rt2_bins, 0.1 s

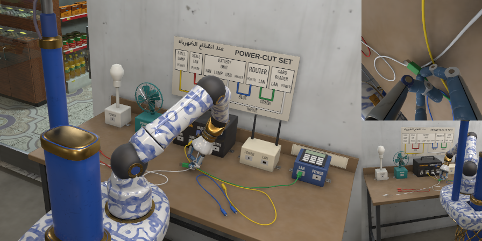R 497 23 22, -23 36 -90, 20 -89 -41, 14, tips 0 28 100, 8 1 135, -9 1 135. Base. Camera -720 -619 894, 78 45 -43, 52 -86 4

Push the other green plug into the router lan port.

0 128 121 139 128 124 124 255 128 128 128 128 128 128 128 128 128 128 128 128
